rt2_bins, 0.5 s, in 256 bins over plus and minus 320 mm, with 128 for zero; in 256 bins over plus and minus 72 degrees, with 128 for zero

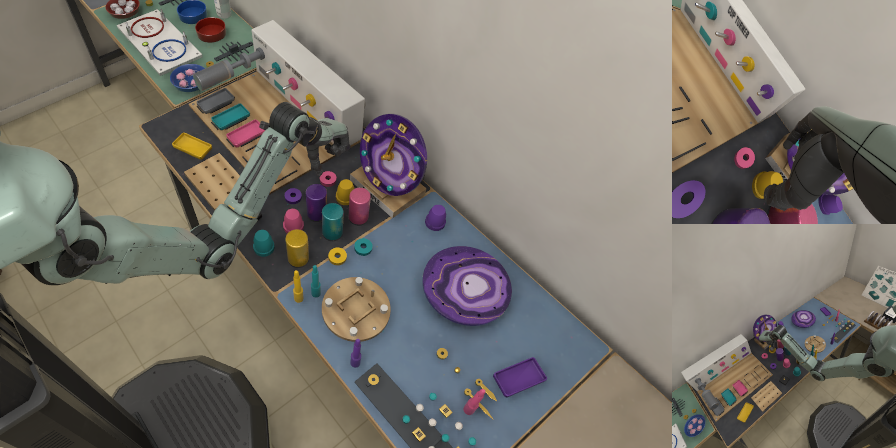R 718 135 139, 6 -15 -99, 95 30 1, 44, tips 20 12 149, 20 100 150, 8 52 89, -13 49 80. Base. Camera 134 -613 1210, 36 44 -82, 78 -62 1

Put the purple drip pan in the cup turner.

0 136 66 132 144 130 72 156 128 128 128 128 128 128 128 128 128 128 128 128 128 128 128
